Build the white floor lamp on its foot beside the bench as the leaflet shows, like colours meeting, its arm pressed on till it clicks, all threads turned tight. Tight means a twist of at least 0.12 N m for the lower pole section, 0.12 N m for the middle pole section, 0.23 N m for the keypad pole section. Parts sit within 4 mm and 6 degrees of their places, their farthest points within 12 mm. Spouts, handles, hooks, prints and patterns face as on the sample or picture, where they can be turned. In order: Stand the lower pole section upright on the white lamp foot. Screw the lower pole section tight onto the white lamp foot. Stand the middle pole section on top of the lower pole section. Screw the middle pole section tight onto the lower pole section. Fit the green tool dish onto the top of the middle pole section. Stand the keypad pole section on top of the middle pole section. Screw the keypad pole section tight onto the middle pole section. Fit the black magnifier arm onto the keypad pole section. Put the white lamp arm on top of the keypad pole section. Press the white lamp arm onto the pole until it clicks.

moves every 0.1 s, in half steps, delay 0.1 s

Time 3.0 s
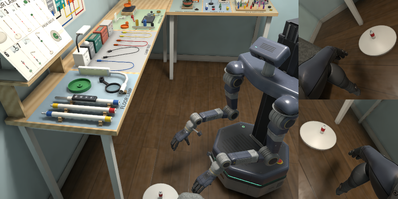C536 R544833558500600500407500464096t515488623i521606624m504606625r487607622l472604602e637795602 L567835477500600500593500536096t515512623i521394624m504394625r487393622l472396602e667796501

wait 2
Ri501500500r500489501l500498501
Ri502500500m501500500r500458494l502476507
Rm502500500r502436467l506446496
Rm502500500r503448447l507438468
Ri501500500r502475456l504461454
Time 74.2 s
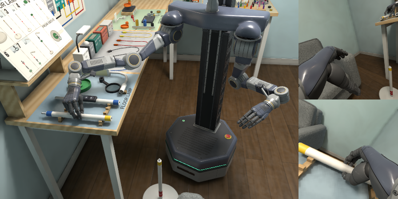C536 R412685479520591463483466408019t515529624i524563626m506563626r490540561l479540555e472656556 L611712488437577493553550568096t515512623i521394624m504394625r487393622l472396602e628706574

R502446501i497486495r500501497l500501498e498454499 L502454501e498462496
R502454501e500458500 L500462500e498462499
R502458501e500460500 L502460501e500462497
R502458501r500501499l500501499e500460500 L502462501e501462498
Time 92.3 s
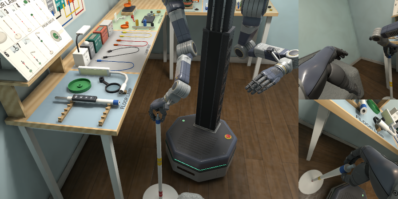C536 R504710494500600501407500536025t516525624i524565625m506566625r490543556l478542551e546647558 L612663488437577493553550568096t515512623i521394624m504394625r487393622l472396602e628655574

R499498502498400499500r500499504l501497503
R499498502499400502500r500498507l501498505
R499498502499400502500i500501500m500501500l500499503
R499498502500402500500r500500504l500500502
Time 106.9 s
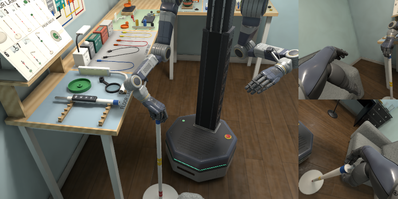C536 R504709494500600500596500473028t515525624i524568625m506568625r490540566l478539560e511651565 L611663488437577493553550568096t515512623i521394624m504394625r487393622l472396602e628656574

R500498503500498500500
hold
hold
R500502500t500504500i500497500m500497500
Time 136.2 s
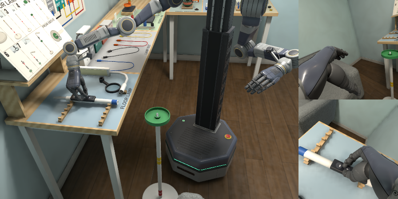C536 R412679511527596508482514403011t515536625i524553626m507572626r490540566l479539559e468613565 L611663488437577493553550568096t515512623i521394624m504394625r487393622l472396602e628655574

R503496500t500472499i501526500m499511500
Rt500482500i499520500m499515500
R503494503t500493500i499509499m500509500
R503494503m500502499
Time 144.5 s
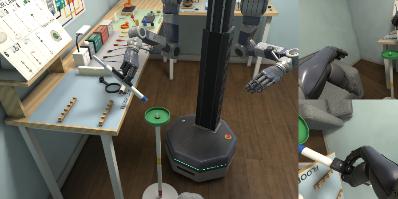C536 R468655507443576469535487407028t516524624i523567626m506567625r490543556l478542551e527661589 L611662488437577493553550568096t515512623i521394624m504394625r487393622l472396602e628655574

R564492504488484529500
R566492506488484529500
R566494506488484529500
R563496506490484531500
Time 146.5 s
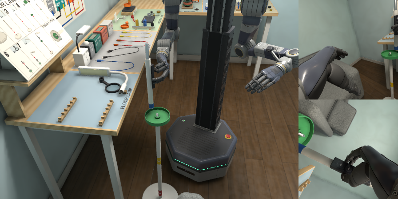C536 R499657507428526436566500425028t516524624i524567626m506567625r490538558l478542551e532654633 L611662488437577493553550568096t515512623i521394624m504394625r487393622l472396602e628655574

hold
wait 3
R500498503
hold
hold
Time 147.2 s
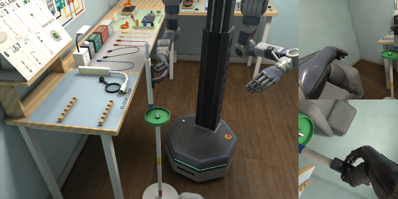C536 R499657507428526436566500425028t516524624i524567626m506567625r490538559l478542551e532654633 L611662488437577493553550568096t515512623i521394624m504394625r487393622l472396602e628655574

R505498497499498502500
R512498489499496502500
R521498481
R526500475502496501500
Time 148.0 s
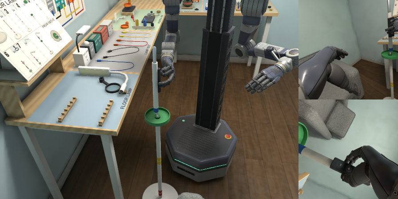C536 R506658499430525432570501429028t516524624i524567626m506567625r490538559l478542551e532657627 L611662488437577493553550568096t515512623i521394624m504394625r487393622l472396602e628655574

R506504500500498500500
R502504501
R500506503
R500508503
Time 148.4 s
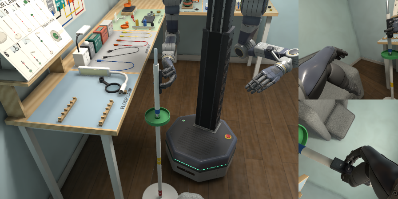C536 R507659498431525432571501429028t516524624i524567626m506567625r490538559l478542551e532657626 L611662488437577493553550568096t515512623i521394624m504394625r487393622l472396602e628655574

R500508503
R500506503
R502504501
hold
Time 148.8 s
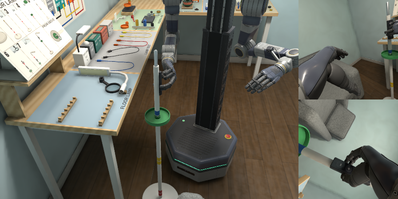C536 R507661498431525431571501430028t516524624i524567626m506567625r490538559l478542551e532657627 L611662488437577493553550568096t515512623i521394624m504394625r487393622l472396602e628655574

hold
R500496503
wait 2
R500502503t500516496i499491498m500493497
R500506503t499500500i500499500m500499500
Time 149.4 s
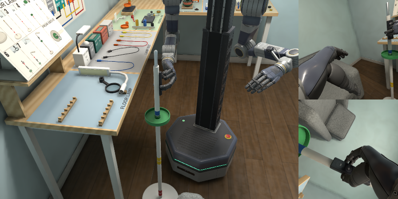C536 R507661498431525431571501430028t516524624i524567626m507567625r490538559l478542551e532657627 L611662488437577493553550568096t515512623i521394624m504394625r487393622l472396602e628655574

Rt500499500i500502500m500501500
Rt500498500i500503500m500503500
R508496509t500497500i500504500m500504500
R512494513t499494500i500507500m500507500r500500502l500499501
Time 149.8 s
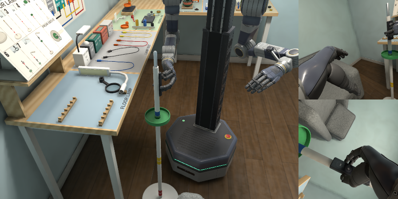C536 R507662498431524431571501430034t516521625i524570626m507570625r490538559l478542551e532657627 L611662488437577493553550568096t515512623i521394624m504394625r487393622l472396602e628655574

R509498511t499496500i499505500m500505500r500501505l501497503
Rt499498500l500498505
Rt499501500l500499503
Rl500500502
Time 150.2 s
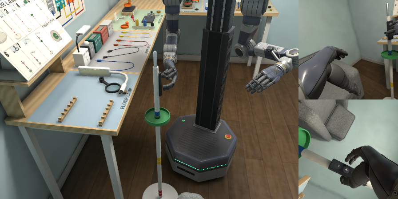C536 R509661500431524431571501430043t515517625i524575626m507575625r490538563l479539555e533656629 L611662488437577493553550568096t515512623i521394624m504394625r487393622l472396602e628655574

Rr500501501l500500502
Rr500501501
Rr500501501
R499500502r500501501l500500502
Rr500501501
Rr500501501
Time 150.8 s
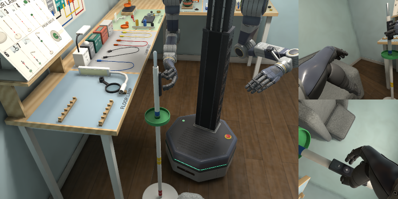C536 R509662500431524431571501430042t515518625i523575626m507575625r490540565l478539558e533656629 L611662488437577493553550568096t515512623i521394624m504394625r487393622l472396602e628655574

Rl501500501
hold
R500498503 L500498500
R500490503e497490500 L500490500e498490499
R500478500e497478500 L500478503e500476500
R500468500e500466500 L500468503e499466502
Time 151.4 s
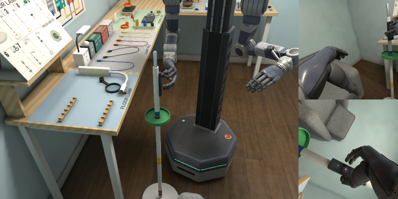C536 R509660500431524431571502430042t515518625i523575626m507575625r490540566l479539559e532655629 L611660488437577493553550568096t515512623i521394624m504394625r487393622l472396602e628654574

R500460503e500460500 L500460503e500460500
R500450503e500458500 L500450500e500460497
R499448502e500460497 L500448500e500460497
R499452502e500460497 L499452502e500460497
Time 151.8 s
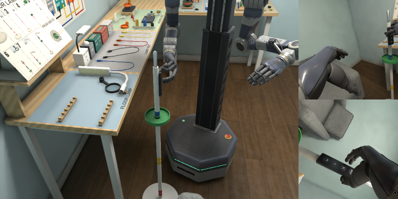C536 R509650500431524431571501430042t515518625i523575626m507575625r490540566l479539559e532647629 L611650488437577493553550568096t515512623i521394624m504394625r487393622l472396602e628646574

R500458500e500460500 L500458503e500460500
R502460501e500460500 L502460501e500460500
R500462503e500460500 L502462501e500460500
R500460503e500460500 L500460503e500460500
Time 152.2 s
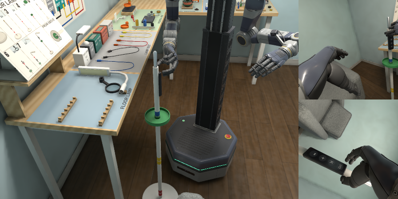C536 R509641500431524431571501430042t515518625i523575626m507575625r490540566l479539559e532638628 L611641488437577493553550568096t515512623i521394624m504394625r487393622l472396602e628637573

R499462502e500460500 L500462503e500460503
R499460502e500460500 L499460502e500460500
R500458503e500460500 L499458502e500460500
R502458501e500460500 L499458502e500460500
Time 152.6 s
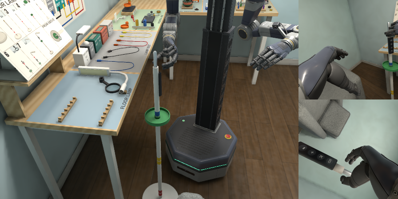C536 R508632500431524431571501430042t515518625i523575626m507575625r490540566l479539559e532629628 L611632488437577493553550568096t515512623i521394624m504394625r487393622l472396602e628628573

R502460501e500460500 L502460501e500460500
R499462502e500460500 L502462501e500460500
R499462502e500460500 L500460503e500460500
R500462503e500460500 L499460502e500460500
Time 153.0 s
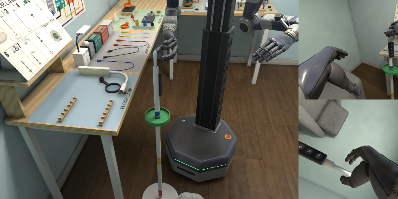C536 R508623500431524431571502430042t515518625i523575626m507575625r490541566l479539559e532620628 L611623488437577493553550568096t515512623i521394624m504394625r487393622l472396602e628619573

R502458501e500460500 L499460502e500460500
R502458501e500460500 L500460503e500460500
R499464502e500460500 L502464501e502460501
R499476502e500460503 L502474501e502460504
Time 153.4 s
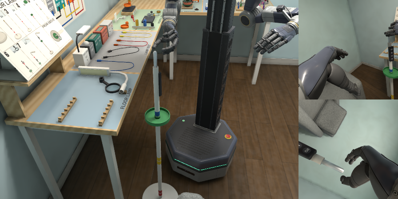C536 R509614500431524431571501430042t515518625i523575626m507575625r490540566l479539559e532611628 L611614488437577493553550568096t515512623i521394624m504394625r487393622l472396602e628610573

R500486503e500476503 L499486502e500474503
hold
hold
hold
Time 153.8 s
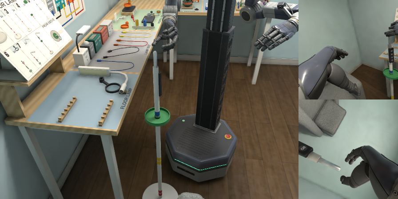C536 R509612500431525431571501430042t515518625i523575626m507575625r490541566l479539559e532605629 L611612488437577493553550568096t515512623i521394624m504394625r487393622l472396602e628604574

R500498500
hold
R499500502503498497500
R496500502509496492500
R496502499516492484500
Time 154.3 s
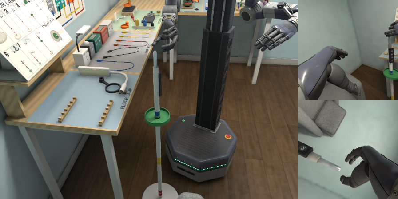C536 R508612500432526431571501430042t515518625i523575626m507575625r490540566l479539559e532606629 L611612488437577493553550568096t515512623i521394624m504394625r487393622l472396602e628604574

R494504498521490481500
R494504498524488478500
R494506498525486479500
R495506496525486479500
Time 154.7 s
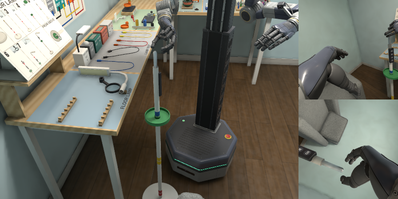C536 R508614499442545432576501435042t515518625i523575626m507575625r490540566l479539559e529608622 L611612488437577493553550568096t515512623i521394624m504394625r487393622l472396602e628604574

R493508496528488479500
R493508496528488479500
R493508496528486482500
R493510496528486482500
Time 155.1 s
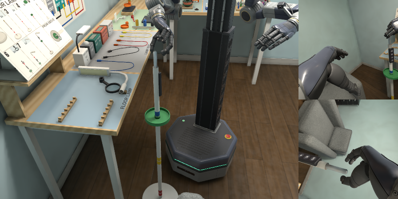C536 R507616498458566438583501444042t515518625i523575626m507575625r490540566l479539559e531611607 L611612488437577493553550568096t515512623i521394624m504394625r487393622l472396602e628604574

R493510496528488482500
R493508496530488483500
R494508495531488485500
R494510495530488486500
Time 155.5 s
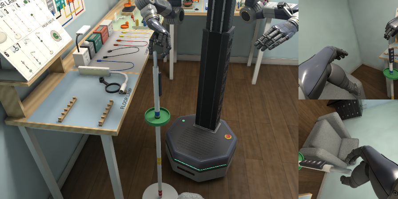C536 R506619497474583451588500453042t515518625i523575626m507575625r490540566l479539559e531610588 L611612488437577493553550568096t515512623i521394624m504394625r487393622l472396602e628604574

R493510496530486486500
R493508496532486487500
R494508495532488487500
R494510495530488489500
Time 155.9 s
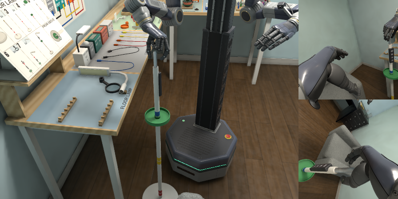C536 R505622496487594470593500463042t515518625i523575626m507575625r490540566l479539559e527605571 L611612488437577493553550568096t515512623i521394624m504394625r487393622l472396602e628604574

R495510493530488489500
R497508495529488490500
R497504497524490494500
R497500500517486496500
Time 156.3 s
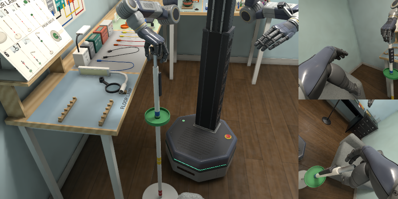C536 R504625495498600492596500472042t515518625i523575626m507575625r490540566l479539559e521598559 L611612488437577493553550568096t515512623i521394624m504394625r487393622l472396602e628604574

R500498500508472499500e463482485
R500498500502462501500e439486501
R500500503500456500500e424482507
R500500503498450499500e422470500
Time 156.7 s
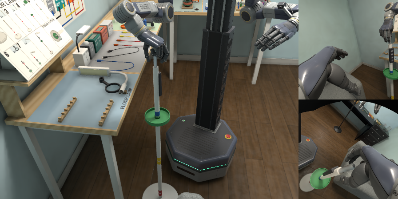C536 R504625495499600500600501491042t515518625i523575626m507575625r490540566l479539559e512594556 L611612488437577493553550568096t515512623i521394624m504394625r487393622l472396602e628604574

R500500503498446499500e428460492
R500500503500440500500e436448483
R502500504500430500500e444436471
R502498504500422500500e454424461
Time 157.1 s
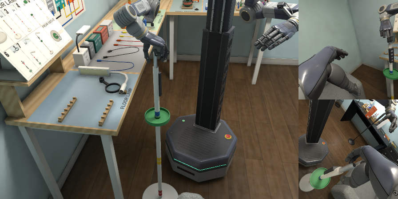C536 R504625495500600500594500533042t515518625i523575626m507575625r490541566l479539559e496586555 L611612488437577493553550568096t515512623i521394624m504394625r487393622l472396602e628604574

R500498503500416500500e471416454
R500500503500416500500e490420453
R500500503500428500500e502436460
R502498504500444500500e506456471
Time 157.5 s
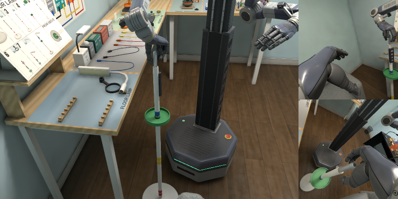C536 R503625495500600500557500582042t515518625i523575626m507575625r490541566l479539559e490569546 L611612488437577493553550568096t515512623i521394624m504394625r487393622l472396602e628604574

R500498506500468500500
hold
hold
R500500503
